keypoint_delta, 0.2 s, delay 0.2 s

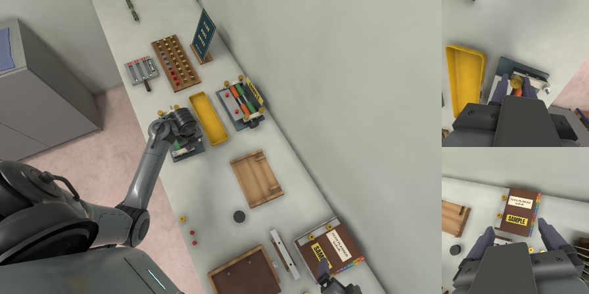R 338 701 -127, 38 82 43, 75 0 -66, 94. L -122 824 330, 0 100 0, -84 0 -54, 32. Base. Head 42 69. Camera 903, 0 93 36, 100 0 0

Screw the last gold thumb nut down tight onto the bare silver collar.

R500500500 L497466475499499493501499506 B500500500
